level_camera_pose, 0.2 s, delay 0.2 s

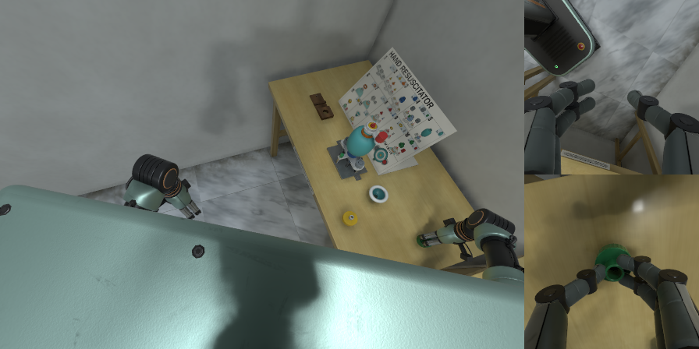R 604 845 130, 0 100 0, -98 0 -18, 11, tips 0 -14 145, 12 14 146, -12 14 146. L -231 686 210, 0 100 0, -65 0 76, 36, tips 0 27 145, 12 -27 147, -12 -26 146. Base. Camera 1605, 0 91 42, 100 0 0
R651711282500600500402500482011t500500500i500500500m500500500 L442672302500600500435500576036t500500500i500500500m500500500 B500500500

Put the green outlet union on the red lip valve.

R650705288499600500402499480000t500521490i500483493m500484493
